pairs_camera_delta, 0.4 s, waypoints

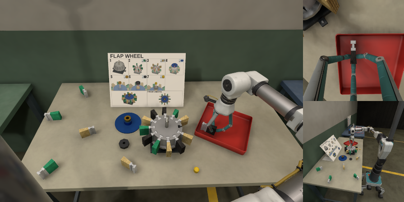R 309 138 887, -2 70 71, 86 -35 38, 16, tips 0 -15 198, 12 7 199, -12 7 198. Base. Camera 752, 1 -72 -69

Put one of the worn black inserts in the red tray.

position x=+0 y=+0 z=+0 rotation rx=+0.0 ry=+0.3 rz=-0.3 grip=+6 thumb thumb_x=+0 thumb_y=-4 thumb_z=+0 index index_x=+3 index_y=+2 index_z=+0 middle middle_x=-3 middle_y=+2 middle_z=+1
